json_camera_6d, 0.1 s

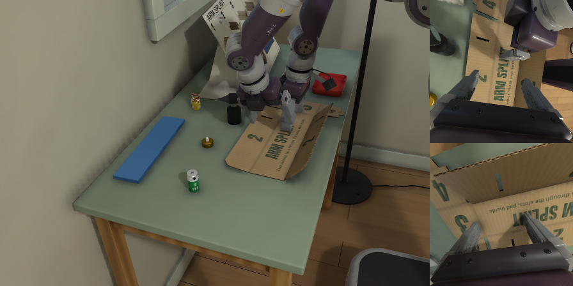R 216 -74 1122, 0 79 61, -45 54 -71, 93. L 144 -66 1011, 39 57 72, 86 4 -51, 94. Base. Camera 620, -6 -81 -58
{"right": {"position": [0.216, -0.074, 1.122], "rotation": [0.892, 0.279, -0.355, -0.452, 0.543, -0.708], "gripper": 0.093}, "left": {"position": [0.144, -0.066, 1.011], "rotation": [0.323, -0.818, 0.476, 0.860, 0.044, -0.508], "gripper": 0.094}, "base": [0.000, 0.000, 0.000]}

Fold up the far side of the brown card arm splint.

{"right": {"position": [0.216, -0.066, 1.131], "rotation": [0.884, 0.294, -0.364, -0.468, 0.555, -0.688], "gripper": 0.094}, "left": {"position": [0.128, -0.066, 1.021], "rotation": [0.333, -0.818, 0.469, 0.868, 0.070, -0.492], "gripper": 0.094}, "base": [0.000, 0.000, 0.000]}
